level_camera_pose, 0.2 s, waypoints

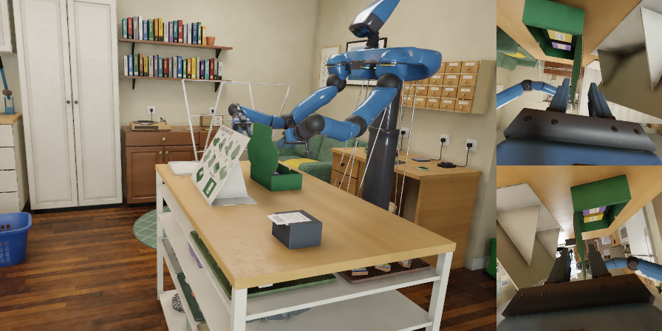R 4 279 1901, 32 53 -79, 93 0 37, 34. L 158 253 1525, -40 50 77, -90 -4 -44, 36. Base. Camera 1309, 1 22 98, 100 -5 0
R501570725532553421593500537034 L540563631460550577410496456036 B500500500

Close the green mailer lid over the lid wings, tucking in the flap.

R503572721532553421593500538034 L538570634466553578408499461033
